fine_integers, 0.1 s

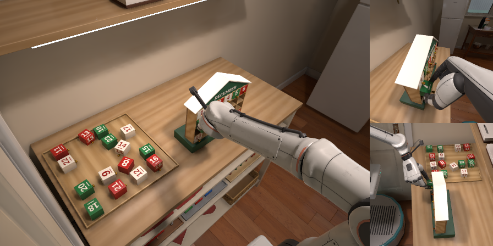R 570 -145 182, 52 5 -85, 5 -100 -3, 22, tips 20 36 176, 22 95 178, 9 64 89, -14 61 79, -31 60 72. Base. Camera 89 345 852, 55 -44 -71, -58 -81 6
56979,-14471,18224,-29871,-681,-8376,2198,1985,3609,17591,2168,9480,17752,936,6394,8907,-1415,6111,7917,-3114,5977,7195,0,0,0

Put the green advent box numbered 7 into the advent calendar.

57222,-14440,18007,-29873,-700,-8411,681,2506,6098,16904,2494,7084,17012,938,6401,8906,-1437,6153,7885,-3053,5973,7195,12,3,3
